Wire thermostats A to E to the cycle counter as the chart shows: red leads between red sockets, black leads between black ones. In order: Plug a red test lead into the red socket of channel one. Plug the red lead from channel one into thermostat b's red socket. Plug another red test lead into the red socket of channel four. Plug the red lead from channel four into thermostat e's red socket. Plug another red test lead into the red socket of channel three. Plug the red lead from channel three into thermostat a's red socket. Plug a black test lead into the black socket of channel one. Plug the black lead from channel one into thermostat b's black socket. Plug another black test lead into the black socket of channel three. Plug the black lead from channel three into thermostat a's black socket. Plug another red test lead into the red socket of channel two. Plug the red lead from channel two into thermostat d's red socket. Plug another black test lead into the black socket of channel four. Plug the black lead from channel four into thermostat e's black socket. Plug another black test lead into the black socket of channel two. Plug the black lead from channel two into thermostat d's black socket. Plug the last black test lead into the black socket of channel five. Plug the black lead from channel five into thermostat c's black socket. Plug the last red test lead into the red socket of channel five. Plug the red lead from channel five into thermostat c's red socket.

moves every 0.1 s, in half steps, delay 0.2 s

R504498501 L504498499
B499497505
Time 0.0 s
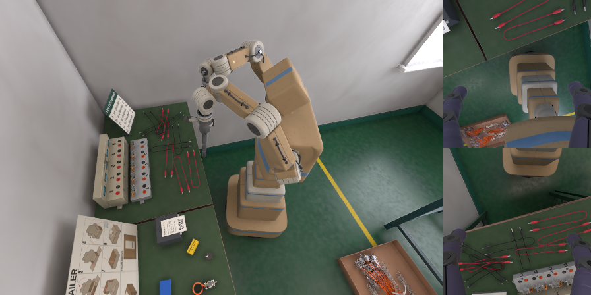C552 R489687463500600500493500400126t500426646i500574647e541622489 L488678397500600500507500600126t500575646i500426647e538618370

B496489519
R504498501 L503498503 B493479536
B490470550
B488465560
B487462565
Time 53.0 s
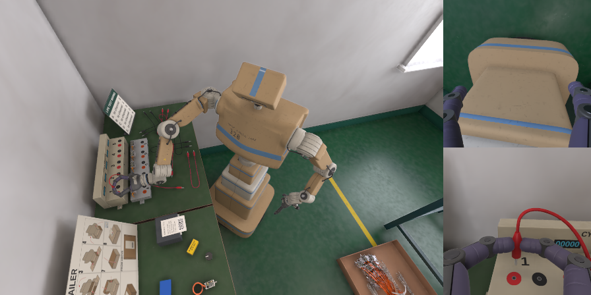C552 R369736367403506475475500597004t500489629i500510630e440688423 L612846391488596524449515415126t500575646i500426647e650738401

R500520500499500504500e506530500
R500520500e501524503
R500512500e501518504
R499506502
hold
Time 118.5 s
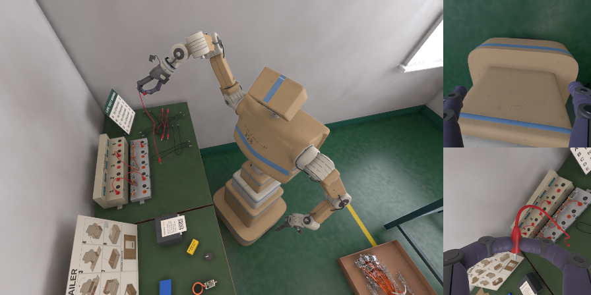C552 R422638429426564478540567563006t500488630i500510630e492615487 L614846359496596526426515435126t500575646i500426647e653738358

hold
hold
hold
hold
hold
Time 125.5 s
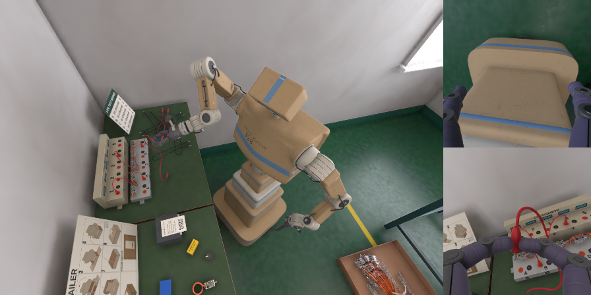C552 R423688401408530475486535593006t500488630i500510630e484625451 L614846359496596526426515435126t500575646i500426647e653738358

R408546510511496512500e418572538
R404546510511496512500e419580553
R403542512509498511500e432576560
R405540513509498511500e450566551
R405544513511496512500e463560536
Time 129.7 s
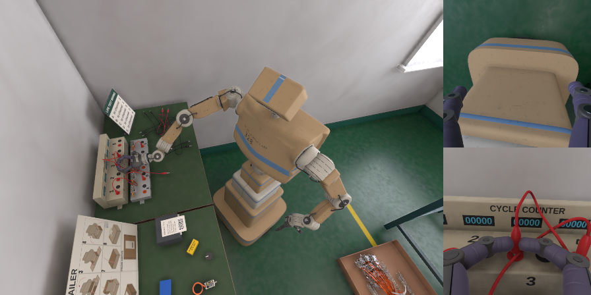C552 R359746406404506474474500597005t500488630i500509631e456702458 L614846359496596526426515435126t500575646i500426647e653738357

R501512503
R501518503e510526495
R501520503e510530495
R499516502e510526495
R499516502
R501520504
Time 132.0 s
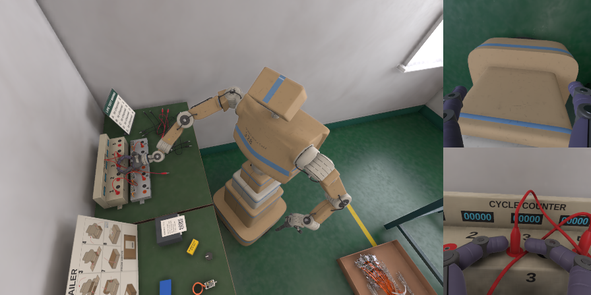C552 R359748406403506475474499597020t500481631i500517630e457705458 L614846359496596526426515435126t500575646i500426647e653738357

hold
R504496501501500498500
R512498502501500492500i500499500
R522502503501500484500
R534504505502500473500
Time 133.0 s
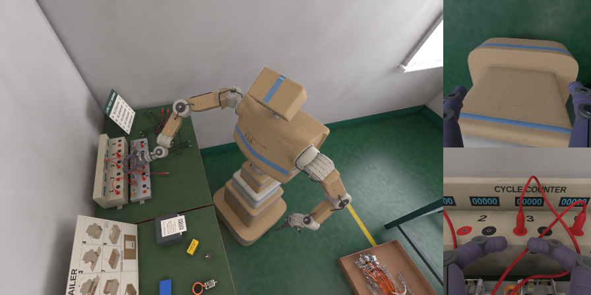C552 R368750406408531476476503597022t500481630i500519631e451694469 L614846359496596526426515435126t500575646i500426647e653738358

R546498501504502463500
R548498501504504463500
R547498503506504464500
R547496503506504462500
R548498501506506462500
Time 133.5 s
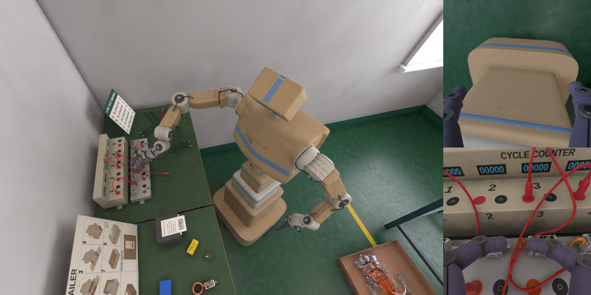C552 R381751406422559478479508597022t500481630i500518631e450688473 L614846359496596526426515435126t500575646i500426647e653738357

R548498501506506462500
R550498502506506462500
R549500504506506462500
R547500503508506463500
R550500502508506463500
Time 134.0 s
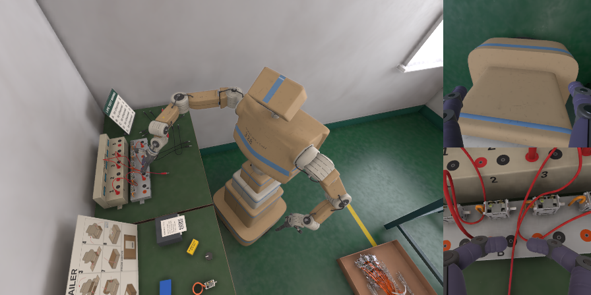C552 R395751407446583484485509598021t500481630i500518631e451684467 L614846359496596526426515435126t500575646i500426647e653738357

R550502502508506465500e511478447
R550504502508506465500e514472444
R551506504508506463500
R547508503509506465500
R543514504508506469500e538500416
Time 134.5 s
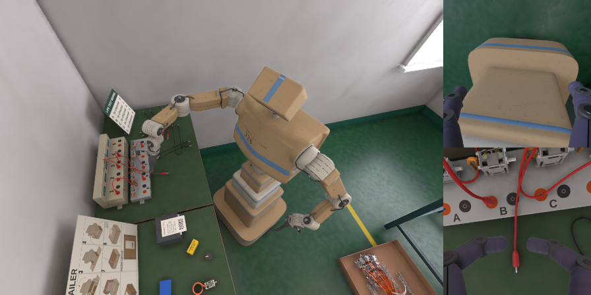C552 R408753407476597492493506600021t500481630i500518631e453678456 L614846359496596526426515435126t500575646i500426647e653738358

R539518504506506475500e545514416
R523514499503504484500e538518437
R515516499502502488500e521514469
R511512506503502491500e507506492
R508506509
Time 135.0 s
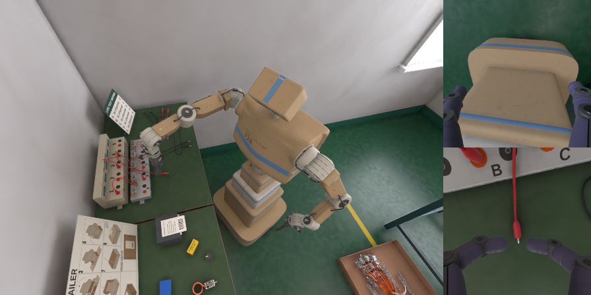C552 R419757407501600499498501600021t500481630i500518631e462679436 L614846359496596526426515435126t500575646i500426647e653738358

hold
hold
hold
hold
hold
R504500506
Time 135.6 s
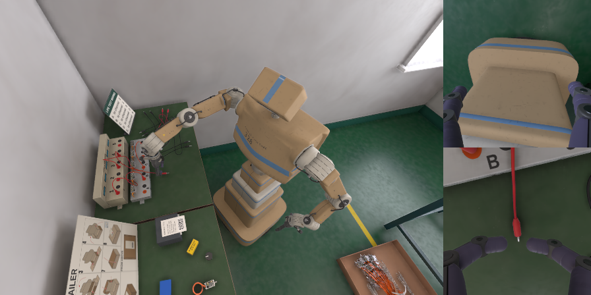C552 R420759407505600500499500600021t500481630i500518631e463680435 L614846359496596526426515435126t500575646i500426647e653738358

hold
hold
hold
R504508501500490500500
R504522501500480500500e494502506
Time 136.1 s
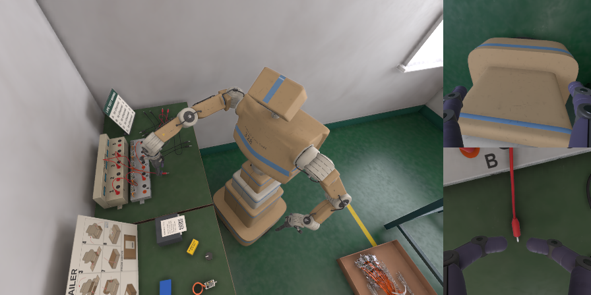C552 R420759407505600500499500600021t500481630i500518631e463680436 L614846359496596526426515435126t500575646i500426647e653738358

R506532502500478500500e495508509
R503536503498484499500
R501536503498490499500
R501532503
R501524503
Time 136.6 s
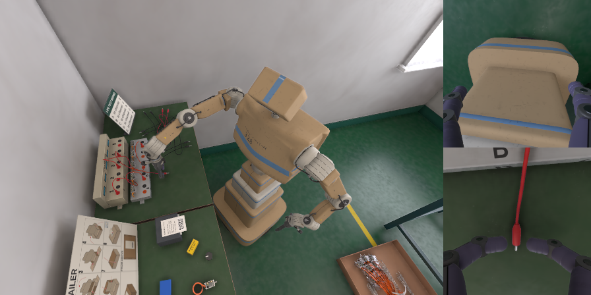C552 R420767407506600501485500599021t500481630i500518631e462682437 L614846359496596526426515435126t500575646i500426647e653738358

R501516503499500502500
hold
R503502503
hold
Rt500500501i500500501
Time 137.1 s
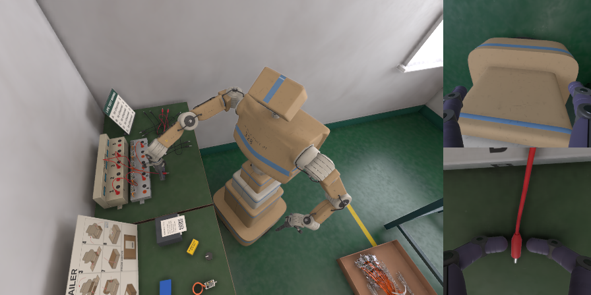C552 R420772407505600501484500599021t500481629i500518630e463686436 L614846359496596526426515435126t500575646i500426647e653738358

Rt500504501i500496501
R503502503
R503504503t500504500
Rt500503500i500495500
Rt500503500
Ri500495500
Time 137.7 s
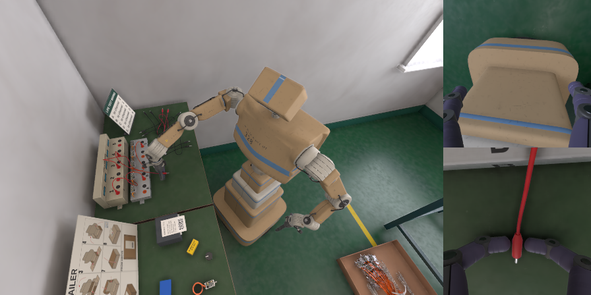C552 R420772407505600501484500599015t500484630i500516630e463686436 L614846359496596526426515435126t500575646i500426647e653738357

Rt500503501i500496501
Rt500503501i500496501
R503502505t500499500i500499500
R503496505t500501499i500496498
R503484505t500503498i500493496
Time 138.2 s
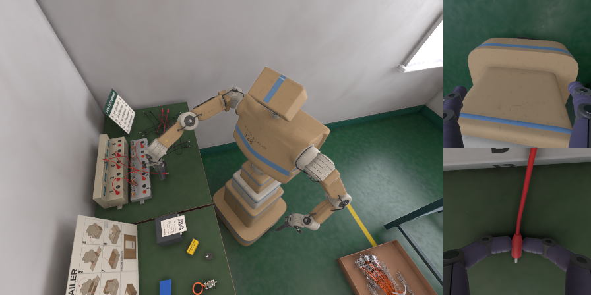C552 R420771407505600501484500599009t500487630i500512631e463686436 L614846359496596526426515435126t500575646i500426647e653738357

R501458503t500504497
R502442501499500502500t500505498i500493497
R504458501t500505498
hold
hold
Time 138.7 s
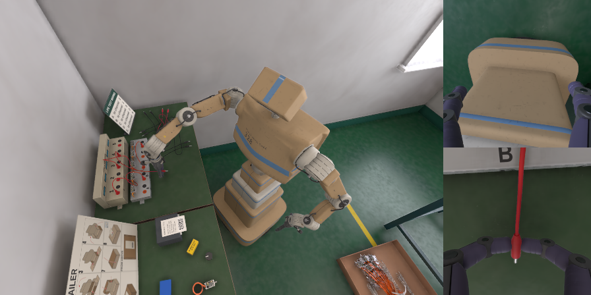C552 R420763407504600501484500599007t500487629i500511630e461680438 L614846359496596526426515435126t500575646i500426647e653738358

hold
R500474500499500504500t500508495i500487492
R496448492497498509500t500513492i500480487
R490432480496498520500t500514491i500478485
R485428470492498529500t500515491i500478485
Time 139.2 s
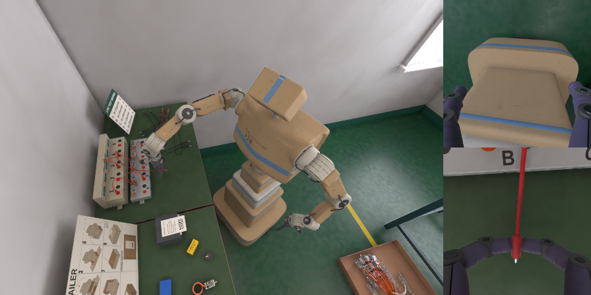C552 R419759406502600500483500599006t500488629i500510630e461678439 L614846359496596526426515435126t500575646i500426647e653738358

R480438464491498535500
R480454464490498537500
R480468466489498539500
R482474467489498539500
R483478467490498537500
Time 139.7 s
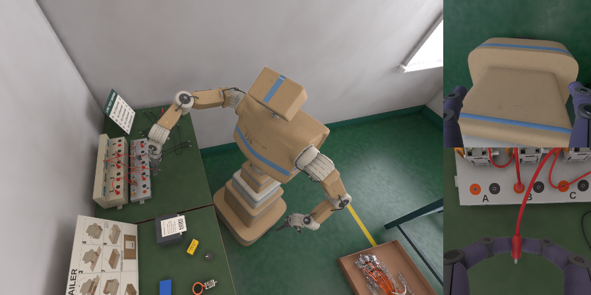C552 R414745397474596493481502598005t500489629i500510629e458665447 L614846359496596526426515435126t500575646i500426647e653738358

R485484470490498537500
R484486472491498539500
R483488473492498537500
R485490474492498537500
R487492477492498537500
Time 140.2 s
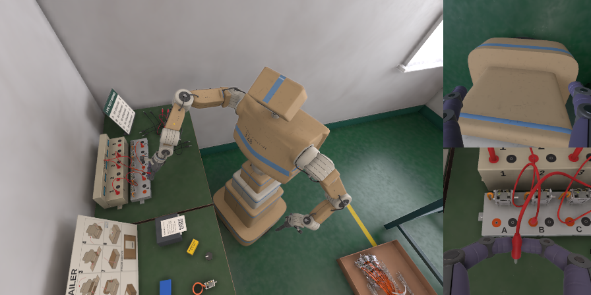C552 R408740388442580485478503598005t500489629i500510629e458664448 L614846359496596526426515435126t500575646i500426647e653738358

R487492477491498539500
R487494477489498539500
R488496479491498539500
R489498484491500539500
R490504484491500539500e513550468
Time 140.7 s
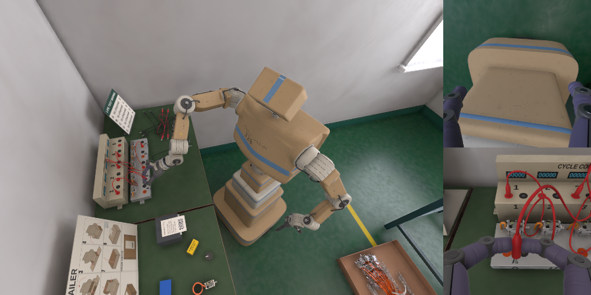C552 R403738380419554478476503597005t500489629i500510629e460668442 L614846359496596526426515435126t500575646i500426647e653738358

R490510484491498539500e509562478
R492520487492498537500e514568477
R493532489492500537500
R496548492493500534500
R497558495496500526500
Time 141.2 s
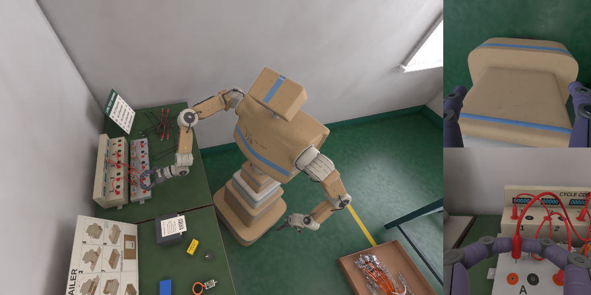C552 R400741375406521475474501597005t500489629i500510629e463681435 L614846359496596526426515435126t500575646i500426647e653738358

R500554500498498514500e527568490
R501538503498498506500e515544501
R500522506
hold
hold
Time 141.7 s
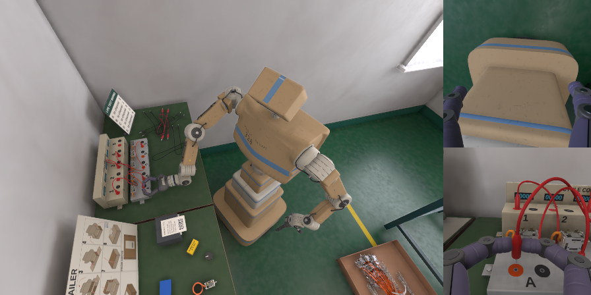C552 R399753374403505474474500597005t500489629i500510629e471700430 L614846359496596526426515435126t500575646i500426647e653738358

hold
hold
R499496504
R497496503
hold
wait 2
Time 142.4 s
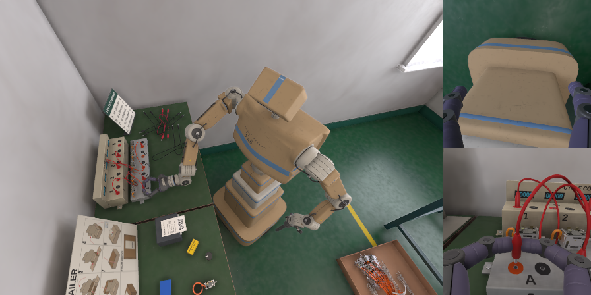C552 R399753374404505474474500597005t500489629i500510629e471701430 L614846359496596526426515435126t500575646i500426647e653738358

R501500503501500496500
R503502503503500492500
R501504503e493500508
R497504501501500498500e498508506
R497506501e504510499
R497504501e504508499
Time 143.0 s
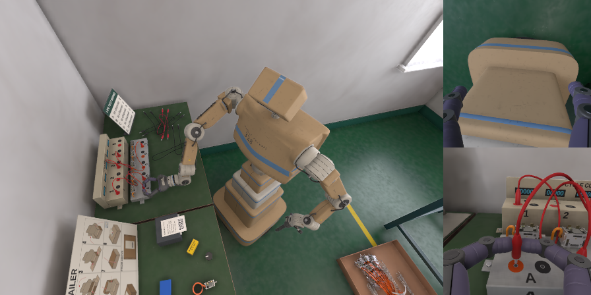C552 R399754374404509474474500597005t500489629i500510629e470700431 L614846359496596526426515435126t500575646i500426647e653738358

R499504502500500500500
R501504504
R503502503
hold
hold
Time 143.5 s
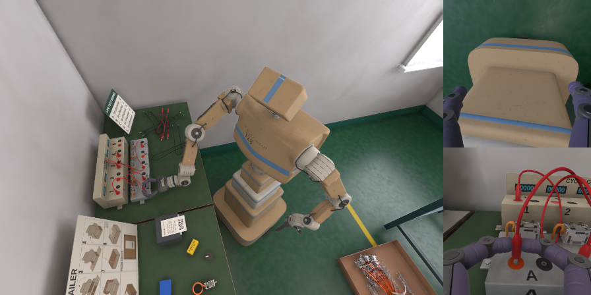C552 R399756374404509474474499597005t500489629i500510629e471702431 L614846359496596526426515435126t500575646i500426647e653738358

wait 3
R501496503
hold
hold
R501506503
R503512503
R503516503
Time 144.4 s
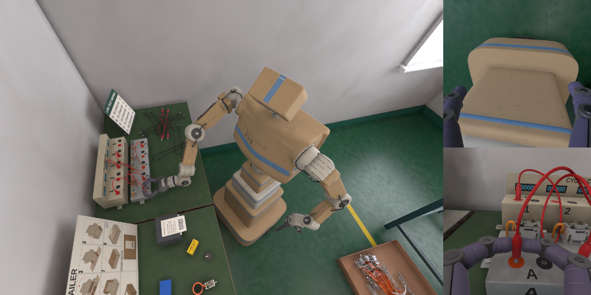C552 R399756374404509474474499597005t500489629i500510629e471702431 L614846359496596526426515435126t500575646i500426647e653738358

R501518503
R501520503e505520504
R503520503e503518505
R503520503
R503514503
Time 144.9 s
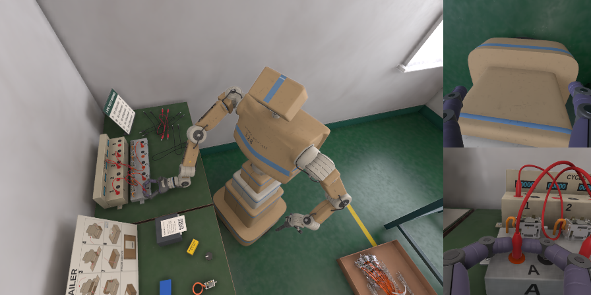C552 R398759374404508475475499597005t500489629i500510629e472705430 L614846359496596526426515435126t500575646i500426647e653738357

hold
hold
hold
R503502503
R503494503
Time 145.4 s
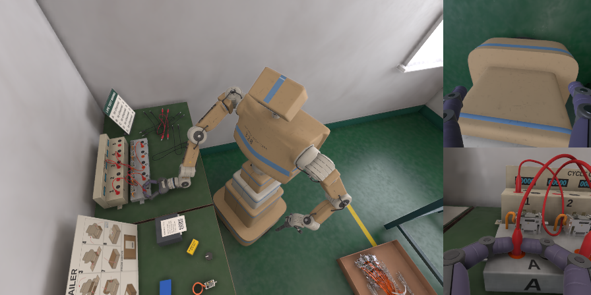C552 R398761374404509475474500597005t500489629i500510630e473707431 L614846359496596526426515435126t500575646i500426647e653738357

R503492503
hold
hold
Rt500511493i500483490
Rt500504498i500493497
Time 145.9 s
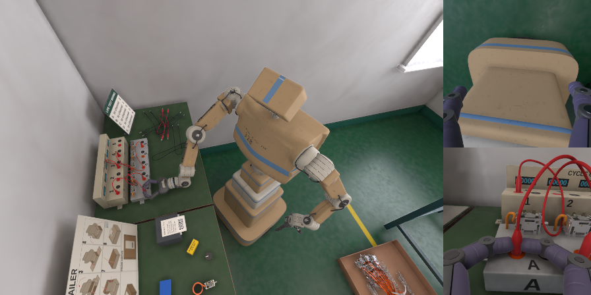C552 R399760374404509474474499597005t500489629i500510630e472705431 L614846359496596527426515435126t500575646i500426647e653738357

Rt500499500i500501500
Rt500497500i500502500
Rt500495500i500504499
R501498503t500493500i500507499
Rt500495500i500507500
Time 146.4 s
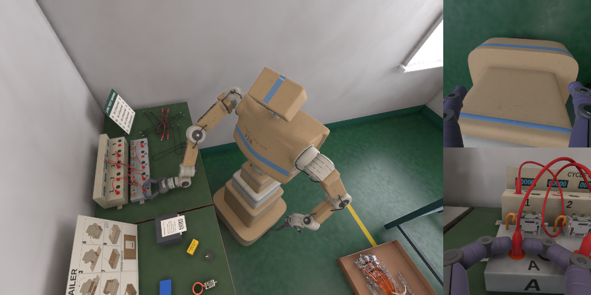C552 R399760374404509474474499597010t500486630i500513631e472705431 L614846359496596526426515435126t500575646i500426647e653738358

Ri500504500
hold
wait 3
R503496505
R520492511496502492500
R536484518492502485500
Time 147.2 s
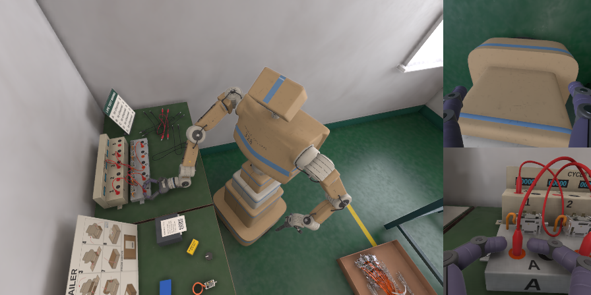C552 R399760374404509474474499597022t500480630i500519630e472705431 L614846359496596526426515435126t500575646i500426647e653738358

R538478525491504476500
R535476528490504467500
R529474528489506465500
R518476527486508466500
R514480528486510466500
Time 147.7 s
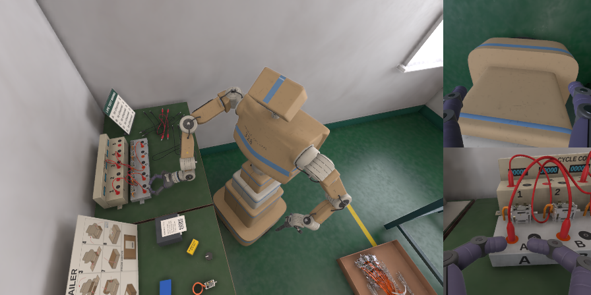C552 R408756379407527475478511597022t500480630i500519630e462697439 L614846359496596527426515435126t500575646i500426647e653738358

R510482528486512466500
R508484528483514467500
R505486529483516469500
R505490529484516472500
R506490527484518472500e499514516
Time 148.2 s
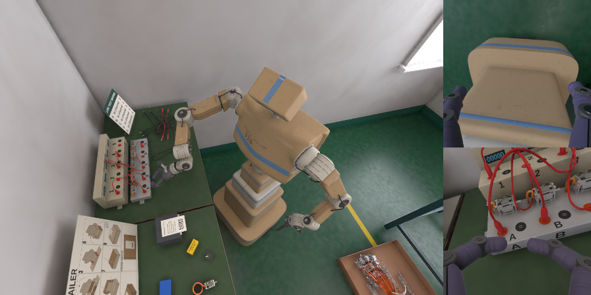C552 R411753386417552479494530595022t500480630i500519630e456697453 L614846359496596526426515435126t500575646i500426647e653738357

R504490527484520472500
R504490527483522473500e496492505
R502490526483522475500e492472504
R502490526483524475500e487454506
R502494526485526476500e487452506
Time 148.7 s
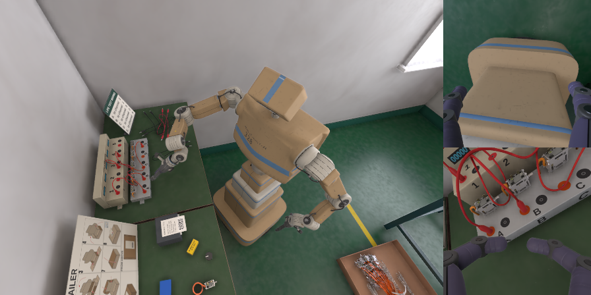C552 R412751393430569483520543588022t500480630i500519630e455699457 L614846359496596526426515435126t500575646i500426647e653738357

R503492524484526478500e491458508
R502492526484528478500e492464510
R503494524484528478500e494470511
R501496523485530480500e494476511
R501494523485530480500e497478508
